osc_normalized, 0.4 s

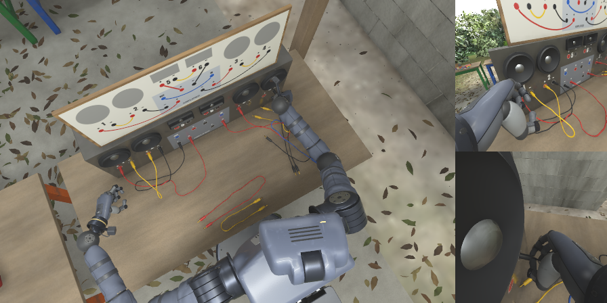R 643 -392 119, 56 13 -82, -7 -98 -20, 0, tips 13 38 106, 18 59 110, 7 45 63, -11 43 56, -22 42 51. L 505 418 206, 15 -57 -81, -93 20 -31, 12, tips 17 -28 106, 17 -66 108, 7 -44 74, -10 -40 66, -21 -39 60. Base. Camera 171 118 1355, 25 -13 -96, -47 -88 0

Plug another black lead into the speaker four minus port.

[-0.049, 0.005, -0.003, 0.006, -0.003, 0.029, 0.80, 0.009, -0.066, -0.004, -0.008, 0.059, -0.004, 0.000, -0.001, 0.016, -0.001, -0.006, 0.014, -0.002, -0.006, 0.006, 0.000, 0.000, 0.000, 0.000, 0.000, 0.000, 0.76, 0.000, 0.000, 0.000, 0.000, 0.000, 0.000, 0.000, 0.000, 0.000, 0.000, 0.000, 0.000, 0.000, 0.000, 0.000, 0.002, 0.000, 0.002]
